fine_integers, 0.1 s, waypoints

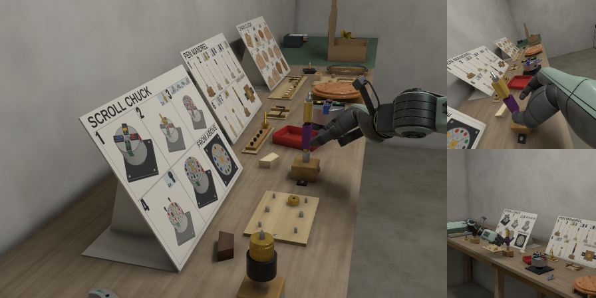R 539 -331 109, 72 -38 -57, -47 -89 0, 19, tips 19 29 148, 20 83 150, 8 52 89, -13 48 80. Base. Camera 768 598 468, -1 -92 -38, -100 2 -2
53884,-33128,10892,25285,-6209,13138,1924,1948,2924,14848,2010,8276,14955,834,5241,8902,-1345,4819,7961,0,0,0

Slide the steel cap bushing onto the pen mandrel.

55868,-34159,10892,25292,-6212,13120,1889,1963,2844,14847,2003,8248,14949,829,5262,8915,-1344,4819,7973,-7,1,1
